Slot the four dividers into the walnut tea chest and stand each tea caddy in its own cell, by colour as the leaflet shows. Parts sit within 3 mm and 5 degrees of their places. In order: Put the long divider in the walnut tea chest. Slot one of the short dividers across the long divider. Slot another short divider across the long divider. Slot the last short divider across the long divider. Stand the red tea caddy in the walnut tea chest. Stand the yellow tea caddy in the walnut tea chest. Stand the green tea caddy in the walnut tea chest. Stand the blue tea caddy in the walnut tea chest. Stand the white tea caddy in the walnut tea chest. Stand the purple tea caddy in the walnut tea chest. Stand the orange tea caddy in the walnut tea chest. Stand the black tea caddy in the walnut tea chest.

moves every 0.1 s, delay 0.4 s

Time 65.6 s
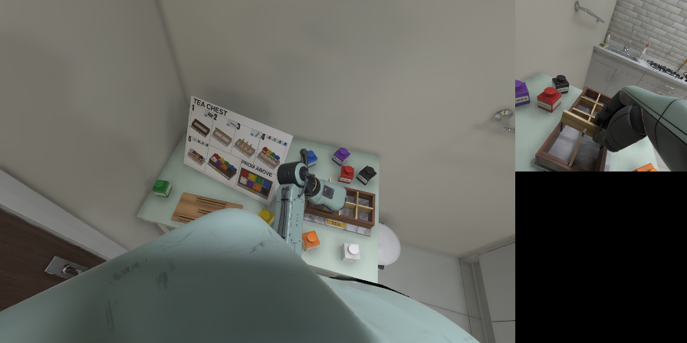C557 R562700351513596524595495469000t519545649i531564650m508566649r487552567e514664259 E562557

R500508500
R500506499
R500503498498500500500
R500501501495500501500
R501503503492500502500
R501506502494500502500
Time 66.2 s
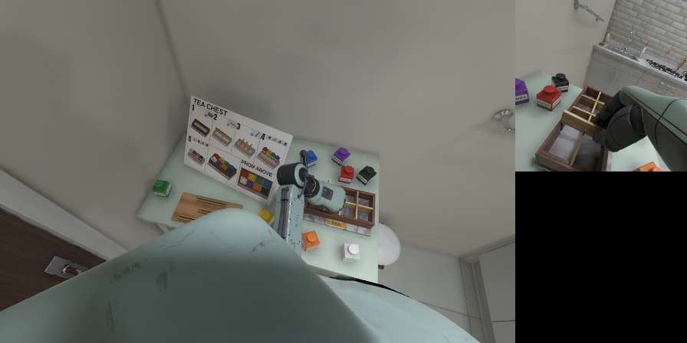C557 R562702351513596524595495468000t519545649i531564650m508566649r487552567e514664259 E562557

R500508501497500501500
R500510500
R500511499
R500512499
R500512500
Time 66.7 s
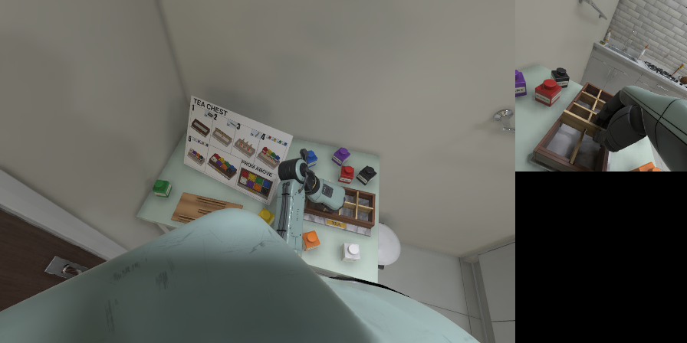C557 R562704351511598515595494468000t519545649i531564650m508566649r487552567e514663263 E562557

R500510500
R500506499501500500500
R500503499
hold
hold
